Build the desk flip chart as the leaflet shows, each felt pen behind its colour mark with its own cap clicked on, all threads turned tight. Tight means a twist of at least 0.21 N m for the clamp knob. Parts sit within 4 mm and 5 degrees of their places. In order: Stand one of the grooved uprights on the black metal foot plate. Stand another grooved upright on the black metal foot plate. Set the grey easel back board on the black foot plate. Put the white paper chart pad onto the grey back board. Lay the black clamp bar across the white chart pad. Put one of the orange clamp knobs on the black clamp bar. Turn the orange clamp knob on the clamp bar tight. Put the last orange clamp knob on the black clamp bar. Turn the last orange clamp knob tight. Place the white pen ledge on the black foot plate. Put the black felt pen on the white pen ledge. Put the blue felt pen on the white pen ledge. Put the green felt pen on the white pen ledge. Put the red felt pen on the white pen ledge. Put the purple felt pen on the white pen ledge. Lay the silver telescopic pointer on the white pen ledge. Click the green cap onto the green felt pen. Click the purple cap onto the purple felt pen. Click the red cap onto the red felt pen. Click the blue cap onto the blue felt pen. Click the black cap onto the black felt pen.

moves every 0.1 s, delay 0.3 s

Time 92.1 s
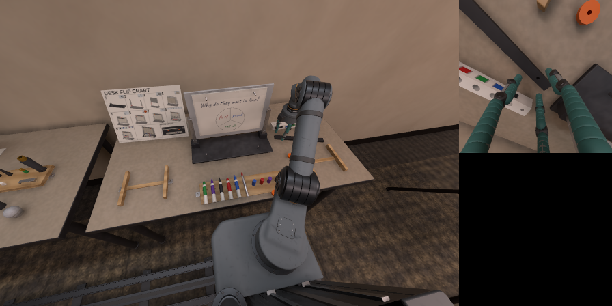C553 R578679417501600510490510401063e565578359

R500501500500500500460
R500501500500500500460
R500501500500500500460
R500501501500500500460
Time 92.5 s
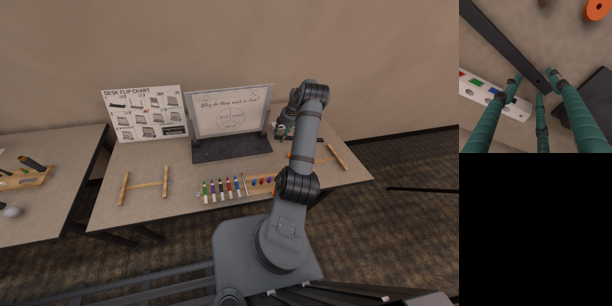C553 R578682417501600510490510401063e565580361

R500500501501500500460
R500500502501500500460
R500500500500500500490
R500500500500500500490
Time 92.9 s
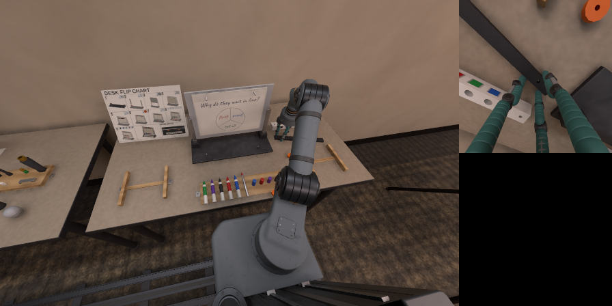C553 R578682417501600510490510401043e565580361

R500500500500500500490
hold
hold
hold
hold
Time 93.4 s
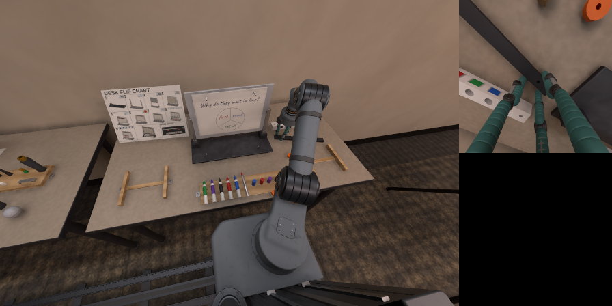C553 R578682417501600510490510401042e565580361

R500483500
R500467500500501501500
R498460497499504503500
R496463494498508506500
R494470492497512509500
R494476490497514511500
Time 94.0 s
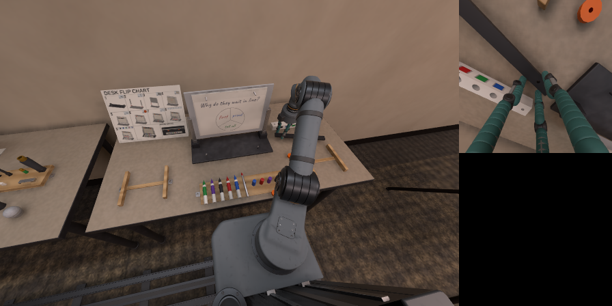C553 R578673417499600510489510401042e565575357

R493478490497515512500
R493478490497515512500
R492479490496515511500
R492479490496514511500
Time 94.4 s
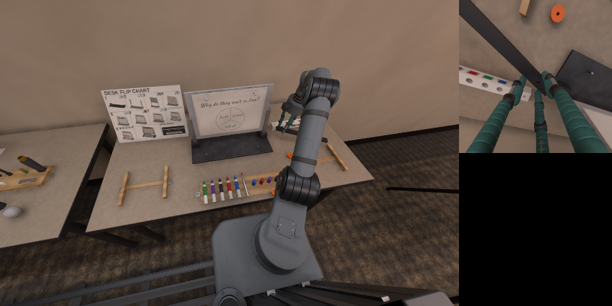C553 R575660413487599508470503405041e568571353

R493479491497514512500
R495479491497515512500
R495479492497515512500
R495480494497514512500
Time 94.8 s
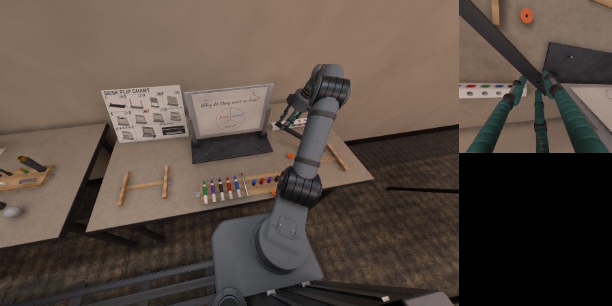C553 R572651409471595508449491414041e572568349

R495480495497514512500
R496480496497514512500
R498481497498514512500
R499481498498514512500
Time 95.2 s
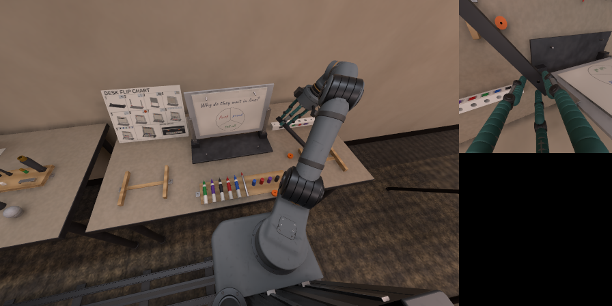C553 R570642406458590512435479426041e576566346

R500481499498514512500
R500482501498514512500
R501482502498514513500
R502483503499514513500
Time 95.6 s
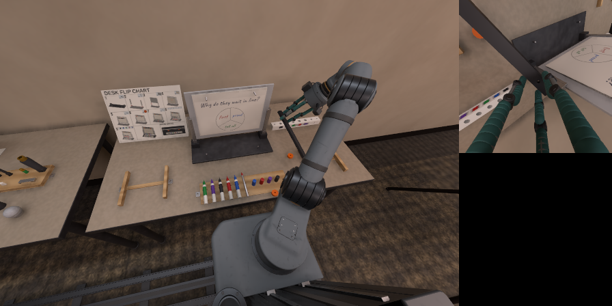C553 R569633405444580521425462445041e580563340

R503483504499515512500
R504483504499514512500
R505484505499514512500
R507485505500514513500
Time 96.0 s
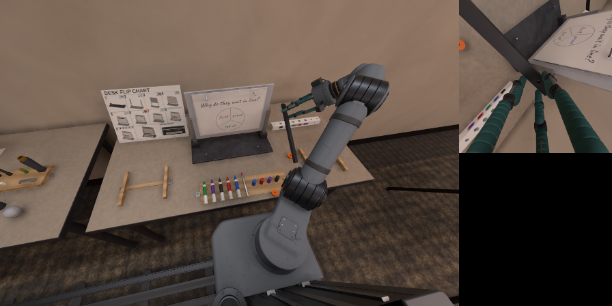C553 R569626406436570531424448460041e583562336

R508486504500514513500
R510487504500514512500
R512488504500514512500
R514489503500513513500
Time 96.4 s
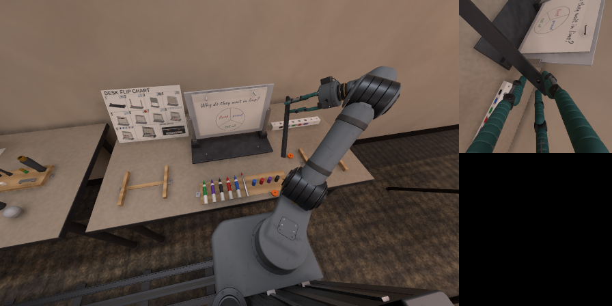C553 R572619408432558546429434477041e584560332

R516491503501513513500
R518492503502514512500
R519493502502514512500
R520494501502514513500
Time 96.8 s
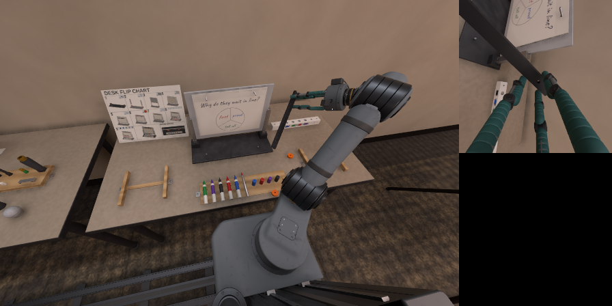C553 R578613410434542562441419492041e587559327

R523495501502514513500
R524496501502514512500
R525497500503514512500
R527498500503514512500
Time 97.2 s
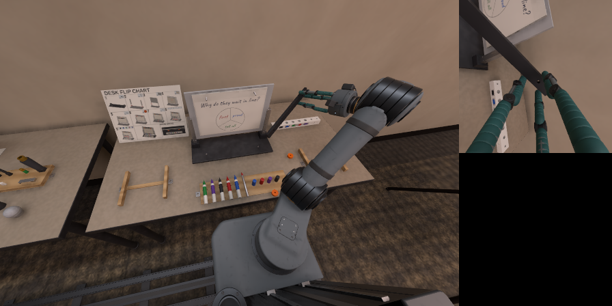C553 R587610411443527577457410500041e590559324

R528498500503514513500
R528499500503514513500
R528499500503514512500
R527499500503513512500
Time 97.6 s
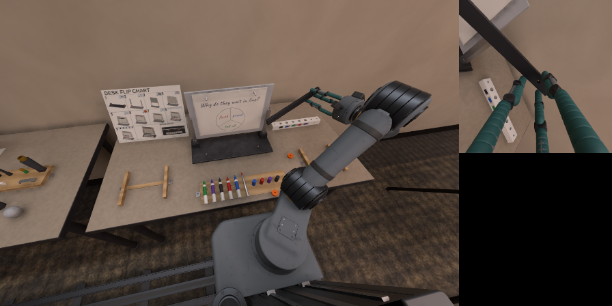C553 R599609411457514589475403503041e593560321

R524499499503512510500
R519499499502510508500
R510499500501505505500
R503500500
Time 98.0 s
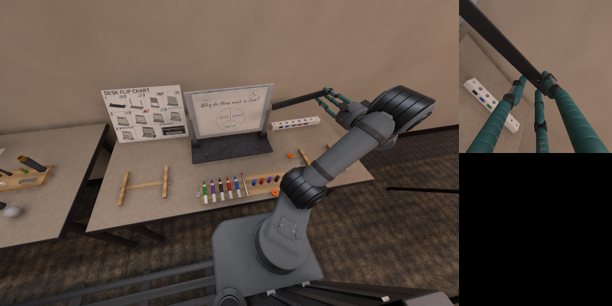C553 R611608411475503597494400501041e596562321

hold
hold
B500501500
B500506500
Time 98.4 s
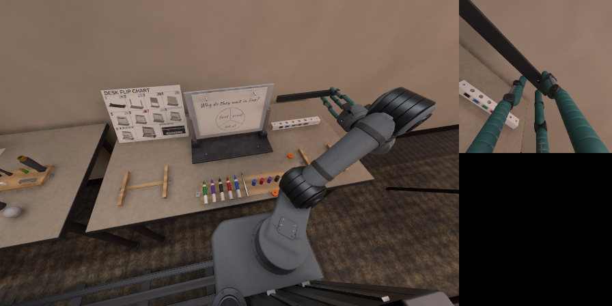C553 R615608411481500598500400500041e596563321

B499515500
B499526500
B500537500
R498499500500501500500 B500546500
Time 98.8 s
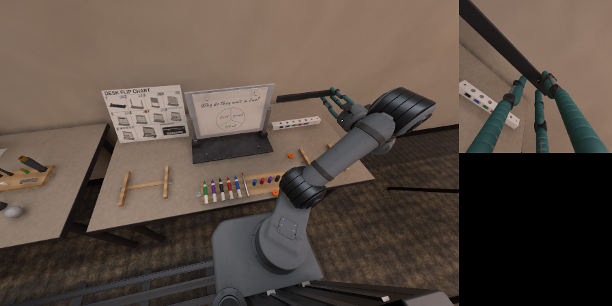C553 R614609411481500598500400500041e596563321

B500553501
B499559501
B499563500
B500565500
